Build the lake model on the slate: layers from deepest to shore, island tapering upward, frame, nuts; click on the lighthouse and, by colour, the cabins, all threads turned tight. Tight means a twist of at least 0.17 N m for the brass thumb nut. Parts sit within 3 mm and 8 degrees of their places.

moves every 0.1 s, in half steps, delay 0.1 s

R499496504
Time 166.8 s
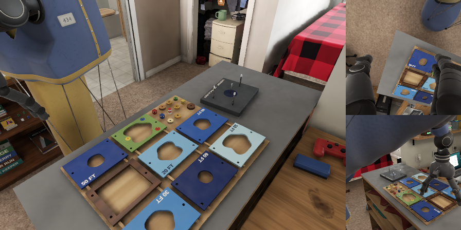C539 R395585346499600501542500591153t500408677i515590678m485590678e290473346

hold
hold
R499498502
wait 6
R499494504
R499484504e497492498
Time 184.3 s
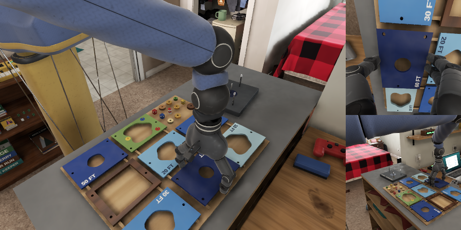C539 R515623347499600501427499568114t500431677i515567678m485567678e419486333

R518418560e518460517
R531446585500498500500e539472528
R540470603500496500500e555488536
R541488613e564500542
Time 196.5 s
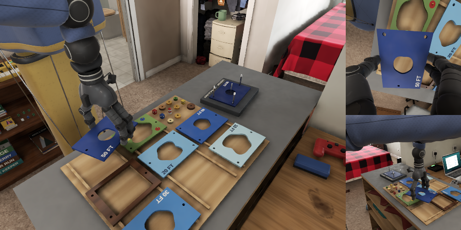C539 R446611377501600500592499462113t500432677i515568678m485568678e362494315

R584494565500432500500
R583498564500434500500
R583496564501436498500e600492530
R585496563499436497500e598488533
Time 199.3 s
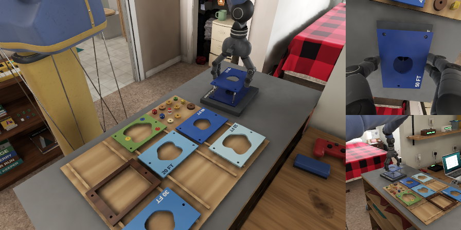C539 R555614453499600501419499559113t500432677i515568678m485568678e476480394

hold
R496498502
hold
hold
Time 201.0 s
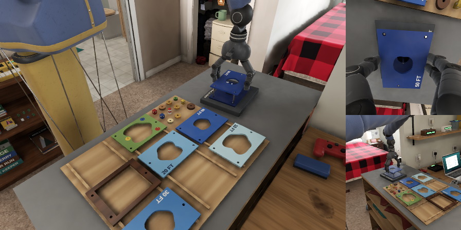C539 R555617453499600501419499559113t500432677i515568678m485568678e476482394

hold
R499510502
R499524502
R498536503e510524514
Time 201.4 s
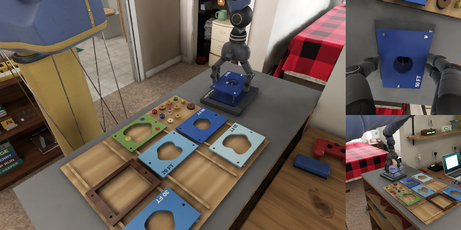C539 R555619453499600501419499559113t500432677i515568678m485568678e476483394

R499540504e510528514
R499538504
R499530502t500525500i500480501m500481501
R499514502t500508501i500493501m500494501
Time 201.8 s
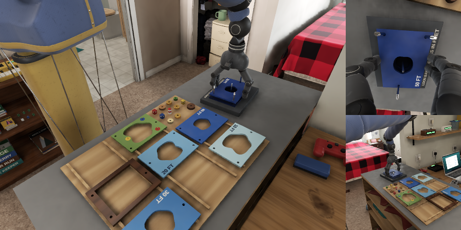C539 R555628453499600501420499559114t500432677i515568678m485568678e478488396

Rt500499500i500501500m500501500
Rt500498500i500502500m500502500
Rt500498500i500503500m500503500
Rt500497500i500504500m500504500
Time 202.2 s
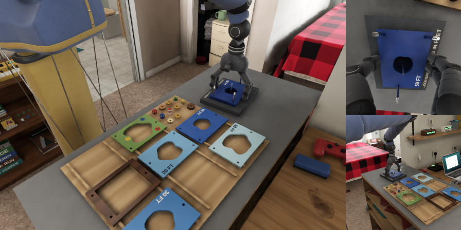C539 R555629453499600501419499559119t500429677i515570678m485570679e478490396

Rt500494500i500507500m500505500
Rt500495500i500507500m500503500
Rt500498500i500504500
Ri500499500
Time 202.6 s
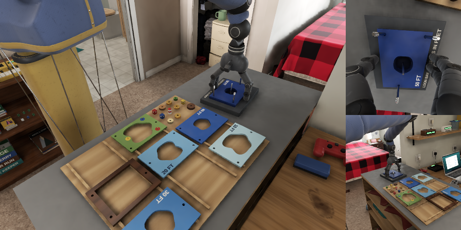C539 R555629453499600501419499559130t500424677i515577679m485574679e478490396

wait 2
R498484503
R498466503t500503500
R499440502t500506501i500497501m500497501
R497422498t500501500i500500499m500501500
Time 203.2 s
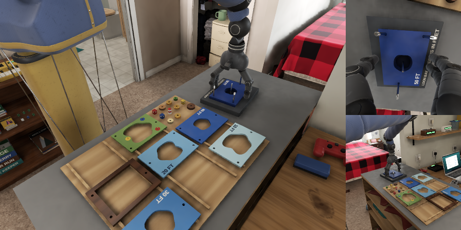C539 R555626453500600501419499559128t500425677i515575679m485574679e477488395

R487420487499502502500t500497499i500500499m500501499
R472432470t500496499e476454470
R455458442500504500500e462466441
R440480420500506500500e448482418
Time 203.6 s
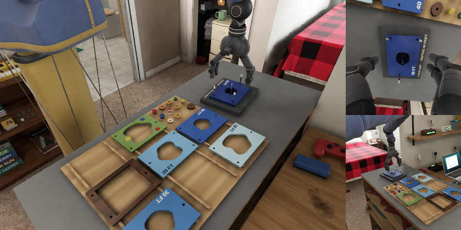C539 R551609448500600500420500560128t500424676i515575678m485575678e470474385

R429494408501506503500e441492411
R427496404501506503500e437494413
R427498404499508502500e433496416
R426502406499508502500e429498418
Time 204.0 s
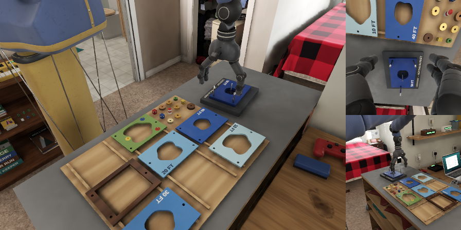C539 R537608429500600501423499564129t500424676i515575678m485575678e460472370

R430516413499506502500e436506429
R438534423499506502500e447518442
R457554445
R474568466500502500500
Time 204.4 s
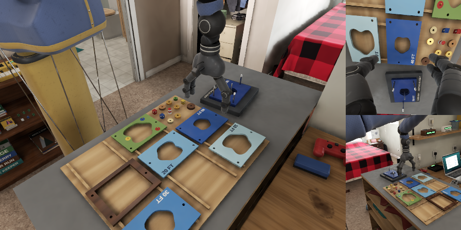C539 R522612410500600501426499568129t500424676i515575678m485575678e445473354

R487560487
R495536497
R497516501
hold
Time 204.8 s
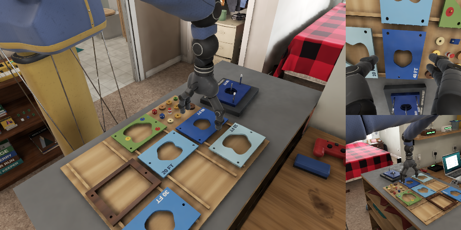C539 R519624405499600501427499568129t500424676i515575678m485575678e443481351

hold
hold
R498508503
R498520503
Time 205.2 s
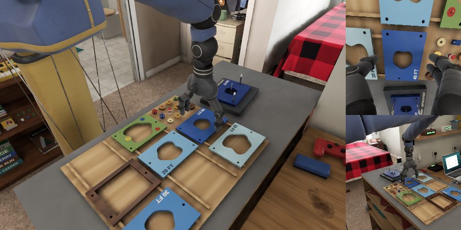C539 R518625404500600501427499568129t500424676i515575678m485575678e443481350

R499528502
R499528502500498500500
R498524503
R499518502t500506500i500495500m500495500e507512504
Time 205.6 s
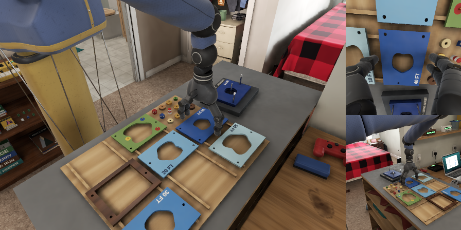C539 R518631405499600501427499568129t500424676i515575678m485575678e444486351

R499508502t500513500i500487500m500488500
Rt500510501i500494501m500494501
Rt500510502i500492502m500493502
Rt500522502i500484502m500485502
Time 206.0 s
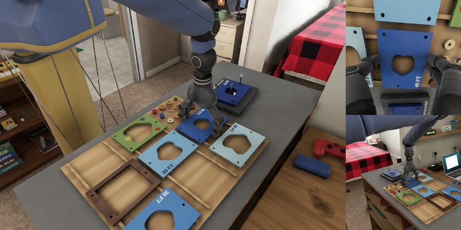C539 R518633404500600501426499568117t500430676i515569678m485569678e445486351

Rt500531500i500476501m500476501
Ri500476501
R498490503t500532498i500473500m500474500
R499472504
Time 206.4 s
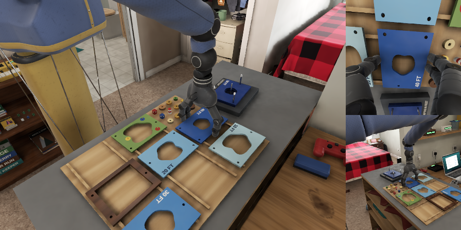C539 R518633404499600501426499568114t500432677i515568678m485568679e445486351

R503442507m500474500
R507418514
R520412532499498502500e512450522
R535422552499496502500e531458540
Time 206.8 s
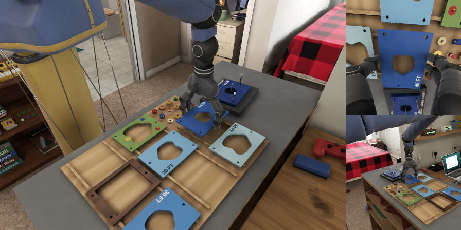C539 R519622406500600501426499568114t500432677i515568678m485568679e443480351

R553446576499496502500e550480555
R565472590500494500500e565496569
R572488598500494500500e573506582
R571494599500494500500e571512585
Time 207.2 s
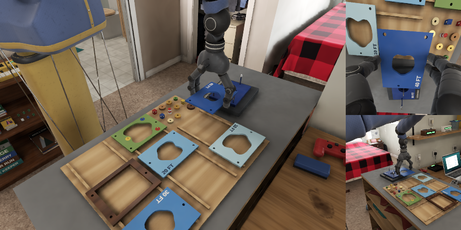C539 R532610423499600501424499565114t500432677i515568678m485568679e458474367

R570498598500494500500e567516587
R570496598501492498500e565518590
R565500590499494497500e557522585
R552506577499496497500e546520576
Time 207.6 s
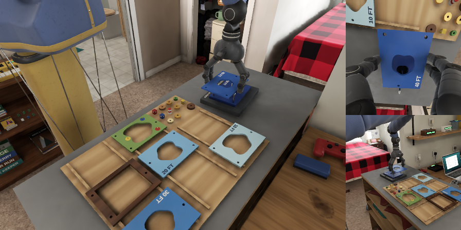C539 R546610441498600501421498561114t500432677i515568678m485568679e469475382

R535514552501496498500e533526552
R519514526e519522529
R503510509e508516510
hold
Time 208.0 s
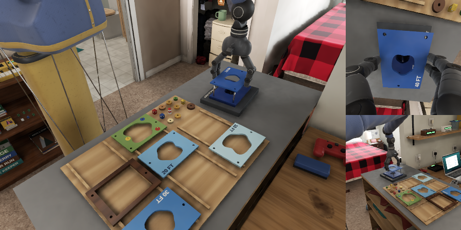C539 R555613453498600501419498559114t500432677i515568678m485568679e476479394

hold
hold
hold
R501500503
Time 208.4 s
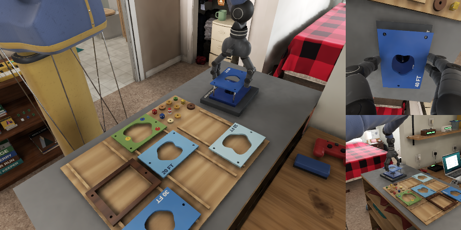C539 R555614453499600501419499559114t500432677i515568678m485568679e476479394

R500504500
R498504499
R499504502
R498504503
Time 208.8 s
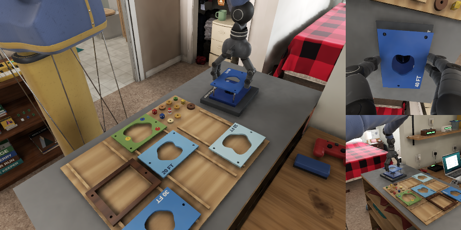C539 R555615453499600501419499559114t500432677i515568678m485568679e476480394

R498504503
R499502502
R499502502
hold
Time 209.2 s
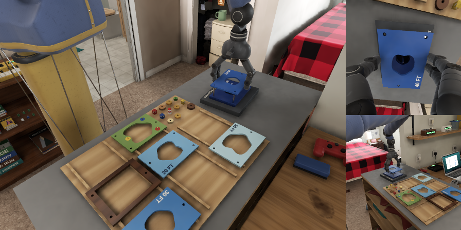C539 R555616453499600501419499559114t500432677i515568678m485568679e476481394

hold
R499498504
hold
hold
R499496502
hold
R499496502
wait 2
R499508502
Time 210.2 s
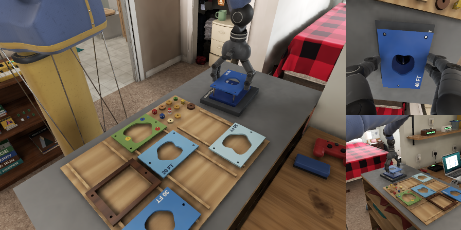C539 R555617453499600501419499559114t500432677i515568678m485568679e476481394

R499520502
R498532503
R499538504
R498536503
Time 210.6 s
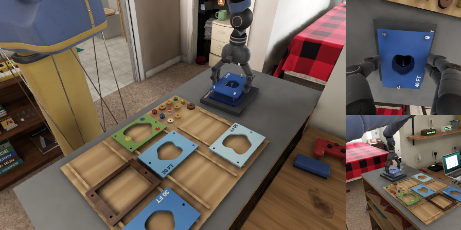C539 R555621453499600501419499559114t500432677i515568678m485568679e477485394

R499526502t500524500i500480501m500481501
R499512502498500499500t500508501i500493501m500493501
Rt500499500i500501500m500501500
Rt500498500i500502500m500502500
